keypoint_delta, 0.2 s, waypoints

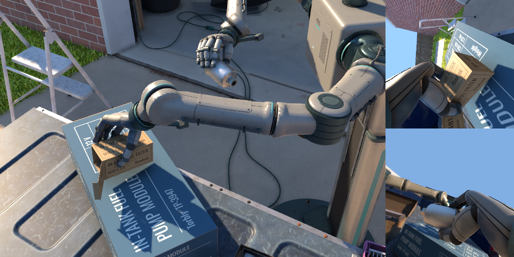R 32 637 981, -19 49 -85, -42 -82 -38, 48, tips 16 15 122, 21 78 123, 4 77 123, -13 72 119, -28 73 107. L -224 709 743, -47 82 -32, 54 -3 -84, 59, tips 15 -10 122, 21 -84 123, 4 -84 122, -13 -83 119, -27 -80 106. Camera 948, -3 65 76, 100 5 0

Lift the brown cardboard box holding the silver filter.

R501500500493487494506511505t502519496i499487499m500495499r500498499l500500500 L545494504471495520502496504t500483497i500511500m500506499r500502500l500500500
